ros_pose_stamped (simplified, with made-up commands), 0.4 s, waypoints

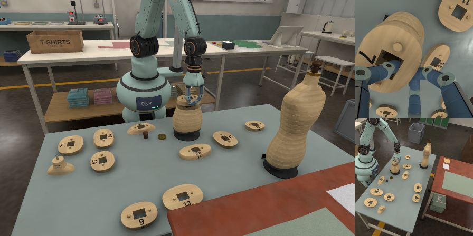R 323 155 205, 3 0 -100, 100 2 3, 15, tips 0 -32 146, 5 5 145, -6 5 145. Base. Camera 1165 -206 635, -82 28 -49, 31 95 3
pose: {position: {x: 0.3227, y: 0.1546, z: 0.2051}, orientation: {x: 0.699, y: 0.715, z: 0.012, w: 0.011}}
gripper: {position: 0.0149}
thumb: {thumb_x: 0.0000, thumb_y: -0.0318, thumb_z: 0.1459}
index: {index_x: 0.0047, index_y: 0.0051, index_z: 0.1449}
middle: {middle_x: -0.0058, middle_y: 0.0050, middle_z: 0.1447}
base: {forward: 0.0000, left: 0.0000, turn_left: 0.000}

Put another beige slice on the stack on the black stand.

pose: {position: {x: 0.3223, y: 0.1563, z: 0.1989}, orientation: {x: 0.696, y: 0.718, z: 0.012, w: 0.011}}
gripper: {position: 0.0162}
thumb: {thumb_x: 0.0000, thumb_y: -0.0100, thumb_z: 0.1379}
index: {index_x: -0.0170, index_y: -0.0102, index_z: 0.1269}
middle: {middle_x: 0.0160, middle_y: -0.0093, middle_z: 0.1268}
base: {forward: 0.0001, left: -0.0002, turn_left: 0.000}
